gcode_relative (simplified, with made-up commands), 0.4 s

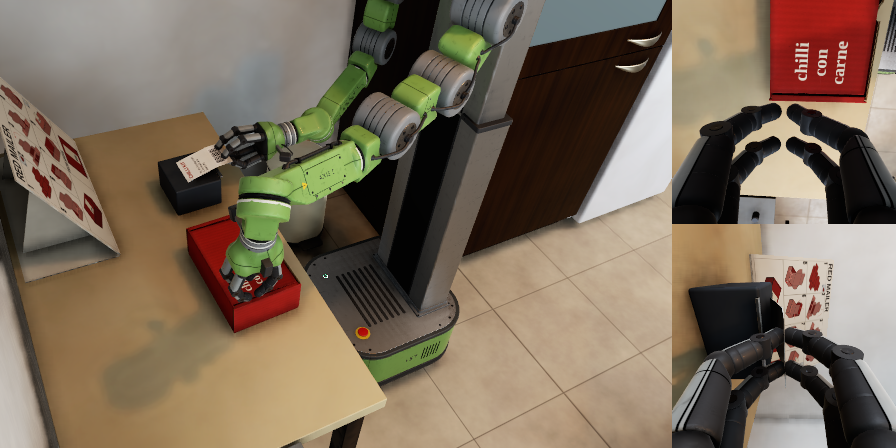R 522 -68 100, 100 4 -4, 4 0 100, 0, tips 18 -6 146, 18 6 146, -18 6 147, -18 -6 147. L 643 370 158, 1 -17 -98, -100 -5 0, 4, tips 18 10 146, 18 -10 147, -18 -10 146, -18 10 146. Base. Camera 943 1053 1062, -40 -59 -70, -87 47 11

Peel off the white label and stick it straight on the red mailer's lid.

T1 G91 G1 X-1.5 Y17.9 Z43.2 A0.1 B0.4 C0.0 S0.0
